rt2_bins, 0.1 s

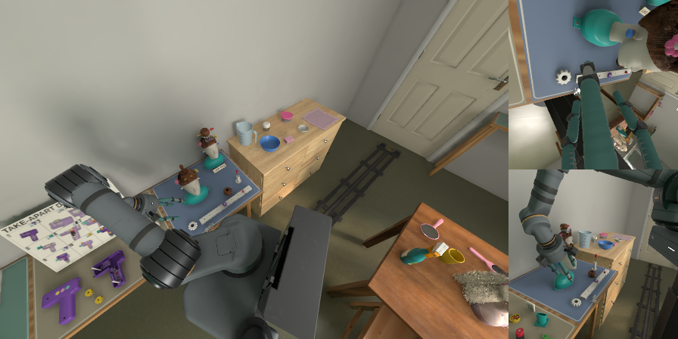R 482 -93 167, -29 -47 -83, 49 -82 30, 83. Base. Camera -31 100 978, 24 -56 -79, -92 -39 0

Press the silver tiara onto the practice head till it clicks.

0 112 126 116 144 127 148 83 128 128 128
